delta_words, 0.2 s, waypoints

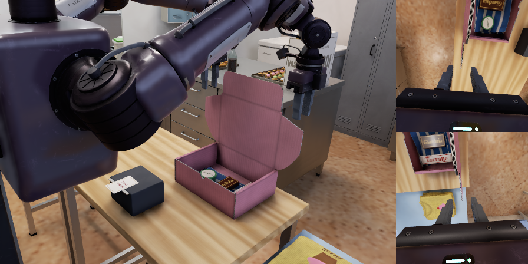R 286 316 835, 1 100 1, 73 -1 68, 36. L 47 317 1091, 0 100 0, -73 0 -69, 36. Base. Camera 603, 1 41 91, 100 -3 0

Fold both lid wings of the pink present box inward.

R right 1 down 46 away 1 tipaway 0 L right 1 down 46 tipaway 0 B500500500
